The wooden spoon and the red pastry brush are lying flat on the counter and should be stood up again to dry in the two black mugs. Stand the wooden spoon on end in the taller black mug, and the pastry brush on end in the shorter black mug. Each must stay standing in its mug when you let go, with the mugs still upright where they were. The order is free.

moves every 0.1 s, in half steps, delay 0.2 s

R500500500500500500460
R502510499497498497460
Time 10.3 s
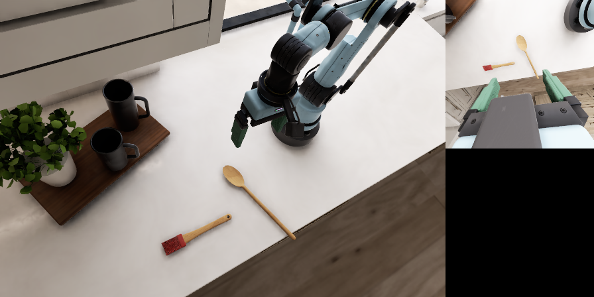C561 R538635334498600493590505544094

R503524497493496494460
R507550492486494489500
R512576488478492481460
R514590487473488479470
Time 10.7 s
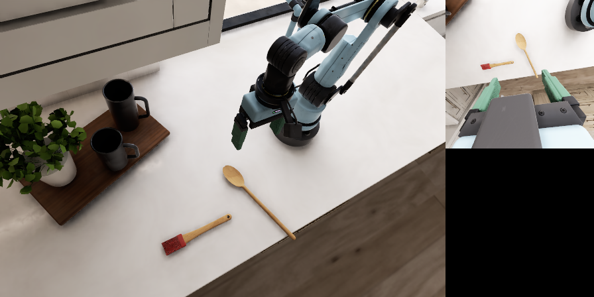C561 R539643332504599486588503547069

R512592488473488479500
R513590490476488480500
R511586491479488483500
R512582492483488486500
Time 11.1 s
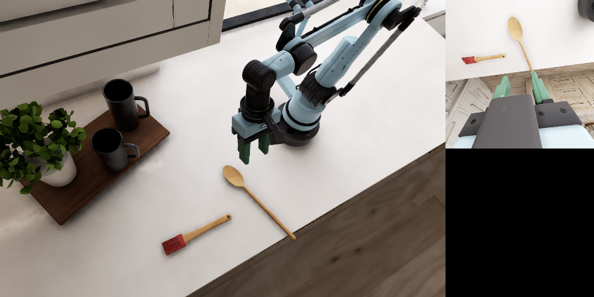C561 R541662330521593469584500554046

R512580492483490488500
R512574492485490487500
R510572493486490489500
R508572494487490491500
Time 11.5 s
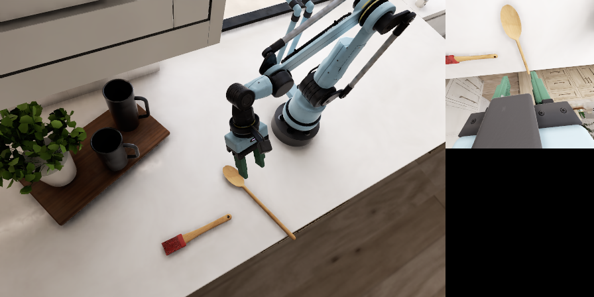C561 R544677328531587461580499560046

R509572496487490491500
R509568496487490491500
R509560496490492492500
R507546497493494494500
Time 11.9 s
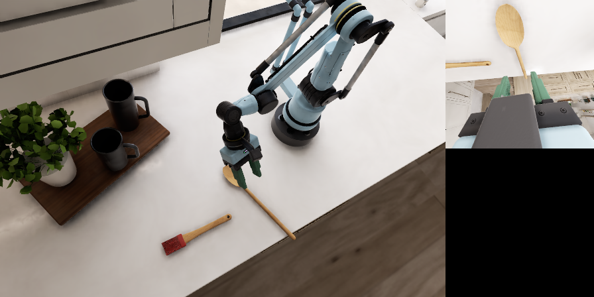C561 R546692327540580455575499566046

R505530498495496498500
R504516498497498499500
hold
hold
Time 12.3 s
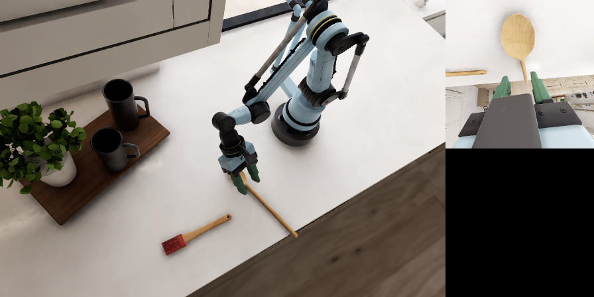C561 R547699327544577453573500568046

R501500502
R507500506503500503500
R516500510508502507500
R530500517514504511500
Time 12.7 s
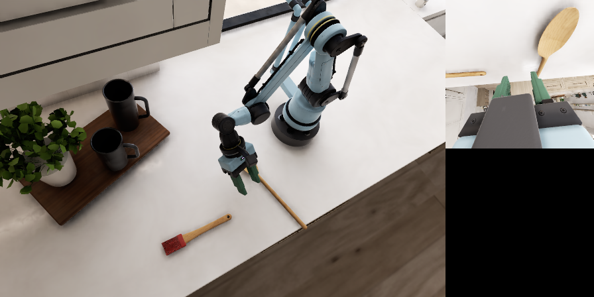C561 R548700327543577454573500568046

R537500525518504516500
R540502530519504518500
R536502527518504516500
R527502521514504511500
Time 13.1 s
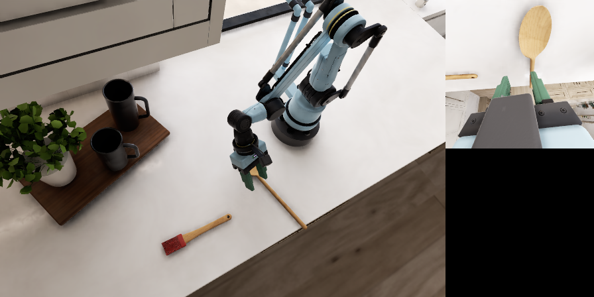C561 R556700333532587464575500566046

R515502513508502507500
R507502506
R503500501
hold
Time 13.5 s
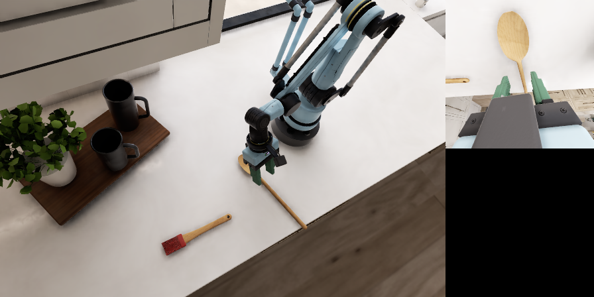C561 R559700335527591468576500565046

hold
R504512498
R506526499500502500484
R505532498
R505532496
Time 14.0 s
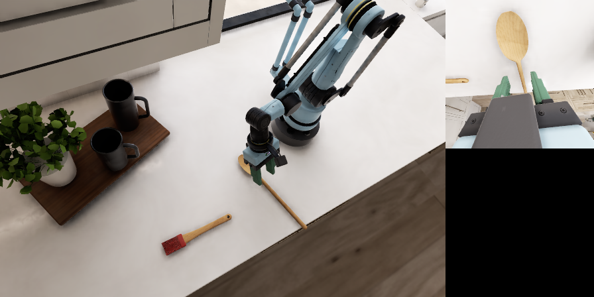C561 R559702335527591468576500565046

R505526496
R503516497
R502508499
R500502500
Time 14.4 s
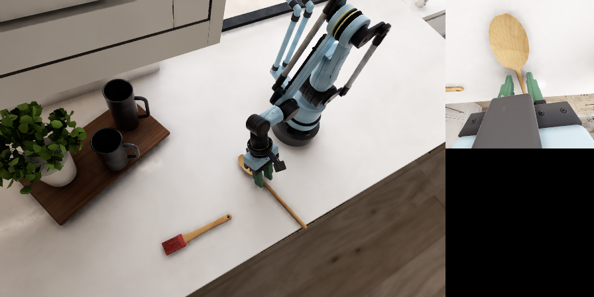C561 R560708334527591467577500564030

hold
R500500500500500500470
hold
hold
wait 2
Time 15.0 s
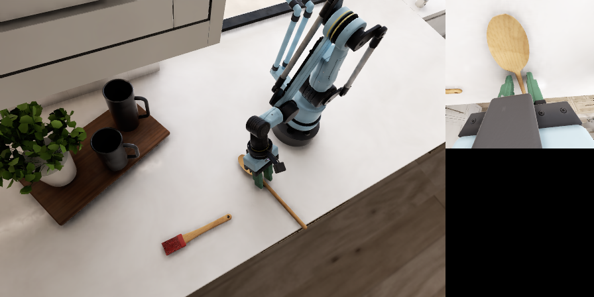C561 R560708334527591467577500564030

hold
hold
hold
hold
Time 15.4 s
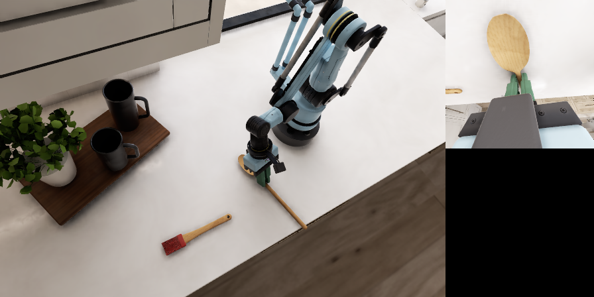C561 R560708334527591467577500564009

hold
R500490500
R496480500499500503500
R478468501495498513500
R457458497488496527500
R435448496483492541500
R418442498482490552500
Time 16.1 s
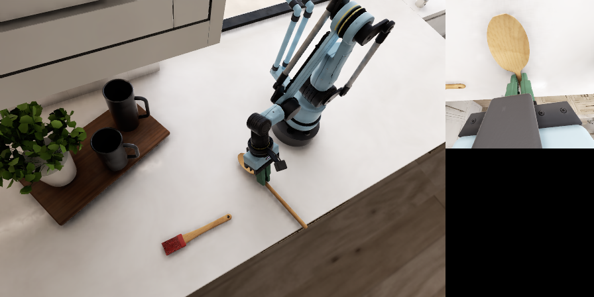C561 R557703334522591465576507565009

R403436500488490560500
R398432502493490562500
R396426503501490561500
R400424506510490557500
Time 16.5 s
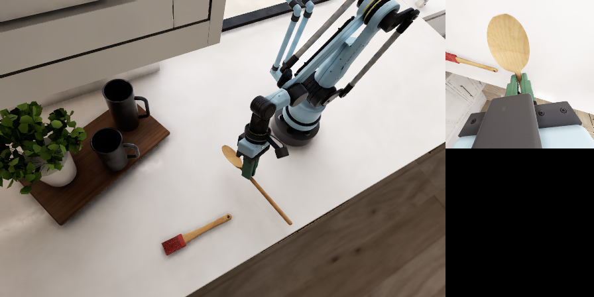C561 R539691334490589456562540568009

R402420507520488555500
R402420507528486553500
R401422505540486550500
R401424503550486548500
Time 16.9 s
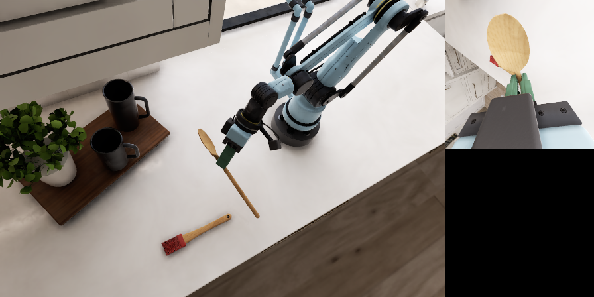C561 R519675335459583462536553577009

R403428498556484547500
R404428495563484546500
R409422493568486544500
R421414494569488541500
